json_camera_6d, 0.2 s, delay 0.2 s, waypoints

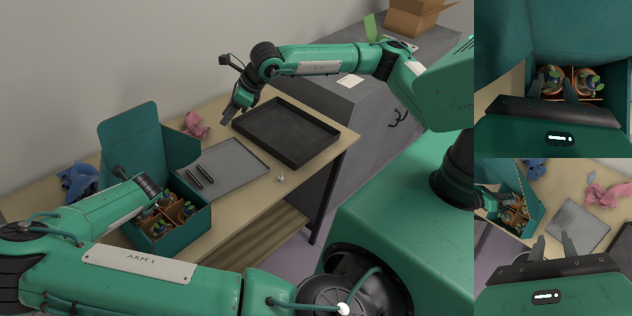R -32 -117 1009, -51 61 60, 12 -65 75, 35. L -283 146 1011, -30 32 90, 79 -44 42, 39. Base. Camera 906, 4 -74 -68
{"right": {"position": [-0.032, -0.117, 1.009], "rotation": [-0.852, -0.455, -0.259, 0.115, -0.646, 0.755], "gripper": 0.035}, "left": {"position": [-0.283, 0.146, 1.011], "rotation": [-0.530, -0.839, 0.125, 0.793, -0.438, 0.423], "gripper": 0.039}, "base": [0.000, 0.000, 0.000]}

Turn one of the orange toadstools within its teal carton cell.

{"right": {"position": [-0.033, -0.117, 1.008], "rotation": [-0.852, -0.455, -0.259, 0.115, -0.646, 0.755], "gripper": 0.035}, "left": {"position": [-0.288, 0.149, 1.022], "rotation": [-0.532, -0.836, 0.131, 0.793, -0.438, 0.423], "gripper": 0.039}, "base": [0.000, 0.000, 0.001]}
